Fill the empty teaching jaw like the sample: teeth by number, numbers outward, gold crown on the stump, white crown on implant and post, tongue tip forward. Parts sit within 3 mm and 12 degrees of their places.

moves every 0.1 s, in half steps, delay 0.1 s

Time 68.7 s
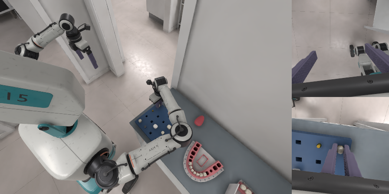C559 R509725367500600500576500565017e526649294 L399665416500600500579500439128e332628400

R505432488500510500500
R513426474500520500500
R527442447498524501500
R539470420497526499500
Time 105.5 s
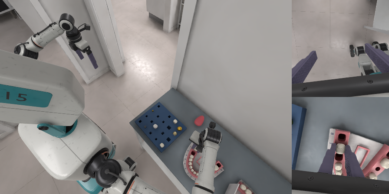C559 R559724294500600500579500438023e528652226 L399665416500600500579500439128e331627400

R500500500500500500510
R500500500500500500506
hold
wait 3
R500496500
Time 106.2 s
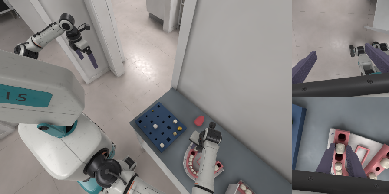C559 R559724294500600500579500438029e528652226 L399665416500600500579500439128e331627400

R500478500500502500500
R497458502500508500500
R480456502500526500500
R463466503500546500500
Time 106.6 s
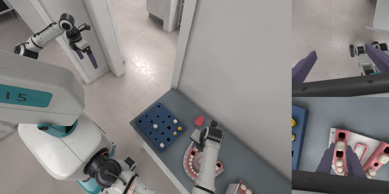C559 R558718294500600500575500434029e528652226 L399665416500600500579500439128e331627400

R446480506500556500500
R435490508500558500500
R432498507498558501500
R433500509498556501500
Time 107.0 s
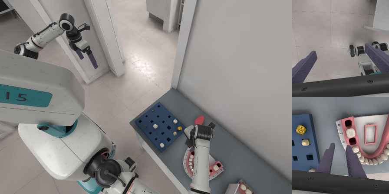C559 R546714296501600501542500409029e526651223 L399665416500600500579500439128e331627400

R433500509500556500500
R432500507501558502500
R432502507501558502500
R432502507499556503500
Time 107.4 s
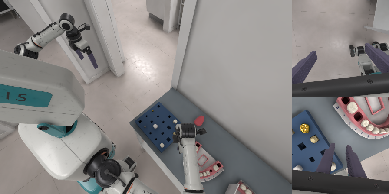C559 R531714297501600501499501400029e526651222 L399665416500600500579500439128e331627400

R435502508499556503500
R440504507501558502500
R447504505500558500500e506494510 Le499500498
R458506503498558501500
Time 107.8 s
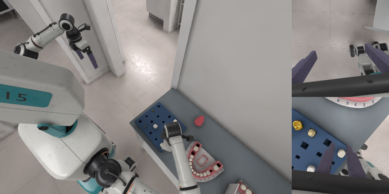C559 R517715299501600501457501410029e527652224 L399665416500600500579500439128e331627400

R470508504499558503500
R479512503501552502500
R489508502501532502500
hold
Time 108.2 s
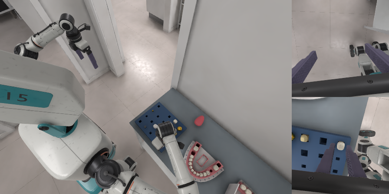C559 R511716300501600500425501433029e528651226 L399665416500600500579500439128e331627400

R501500502500502500500
hold
hold
R499514498
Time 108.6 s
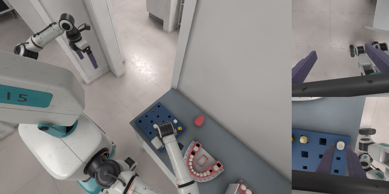C559 R511717300500600500424501435029e528651227 L399665416500600500579500439128e331627400

R497528499500498500500
R498532501
R500528500
R500520500
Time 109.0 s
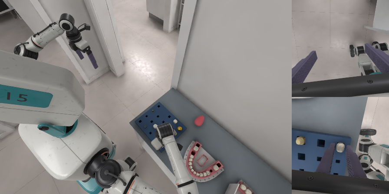C559 R511722300500600500424500434029e528652227 L399665416500600500579500439128e331627400

R500514500
hold
R500502500
R500500500500500500488
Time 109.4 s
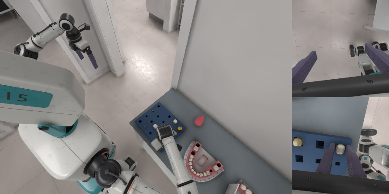C559 R511725300500600500424500435029e528653227 L399665416500600500579500439128e331627400

hold
hold
hold
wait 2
R500476500500500500495
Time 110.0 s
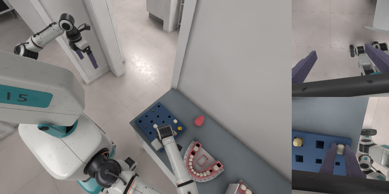C559 R511725300500600500424500435021e528653227 L399665416500600500579500439128e331627400

R502450499500498500500
R510434497498486501500
R523430491498474501500
R548446484500468500500
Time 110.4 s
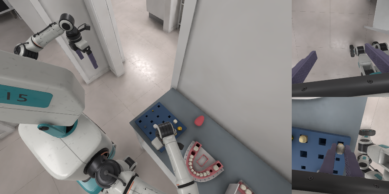C559 R512715300500600500428500431021e528651226 L399665416500600500579500439128e331627400

R569470476500464500500
R581488472500464500500
R585496471500464500500
R587500470499462498500
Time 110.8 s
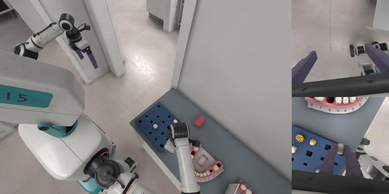C559 R525707295499600500448500415021e525650220 L399665416500600500579500439128e331627400

R587502470501462497500
R585502471501462497500
R585500471501462497500
R585500471499462498500
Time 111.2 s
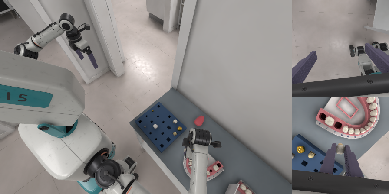C559 R544707288499600500474500403021e523650217 L399665416500600500579500439128e331627400

R585500471499462498500
R583500472501462497500
R582502471501462497500
R585502471499462498500
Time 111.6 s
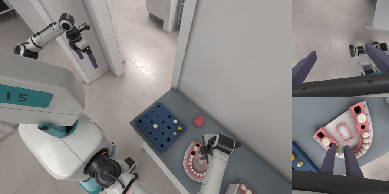C559 R563707282499600500503500400021e524651219 L399665416500600500579500439128e331627400

R583504472499462498500
R574506476501462497500e513494527 Le500500500
R562508480501464497500e511494523
R545512486501464497500e508496521
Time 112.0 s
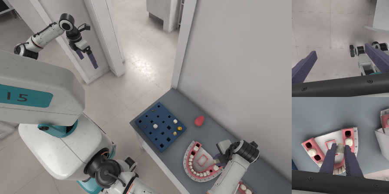C559 R580708275498600500531501405021e527650224 L399665416500600500579500439128e331627400

R529516490499464498500
R514510496499478498500
hold
hold
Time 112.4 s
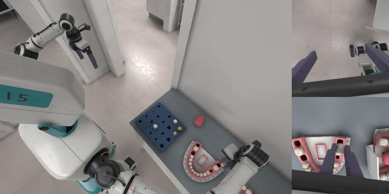C559 R588711273499600500552500415021e528650228 L399665416500600500579500439128e331627400

hold
R498516501
R497532499502500499500
R497538499
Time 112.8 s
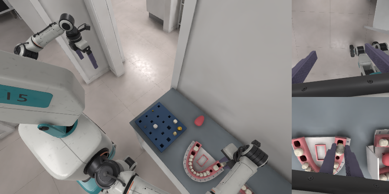C559 R587712273500600500552500415021e528650228 L399665416500600500579500439128e331627400

R500536500
R500532500500500500500
R500528500
R500522500
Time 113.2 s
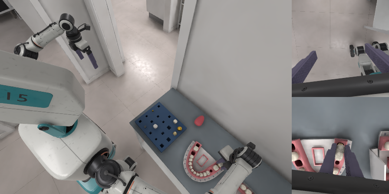C559 R587720273500600500553500415021e528652227 L399665416500600500579500439128e331627400

R500514500
R500508500
R500502500
hold
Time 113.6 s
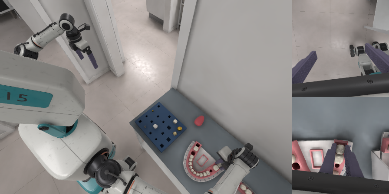C559 R587724273500600500553500415021e528652227 L399665416500600500579500439128e331627400

hold
R500500500500500500510
R500500500500500500506
hold
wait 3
